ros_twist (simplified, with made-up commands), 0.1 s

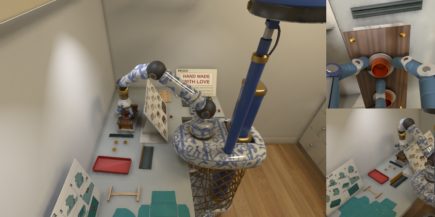R 545 -217 108, 0 0 -100, 77 -63 0, 45, tips 0 -31 146, 26 15 146, -27 15 146. Base. Camera 308 827 993, -1 -78 -62, -100 1 1

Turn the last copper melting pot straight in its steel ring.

twist: {linear: {x: 0.000, y: 0.000, z: 0.000}, angular: {x: 0.00, y: 0.00, z: 0.00}}
gripper: {position: 0.052}
thumb: {thumb_x: 0.000, thumb_y: -0.016, thumb_z: 0.000}
index: {index_x: 0.000, index_y: 0.000, index_z: 0.000}
middle: {middle_x: 0.000, middle_y: 0.000, middle_z: 0.000}
cmd_vel: {linear: {x: 0.000, y: 0.000}, angular: {z: 0.00}}
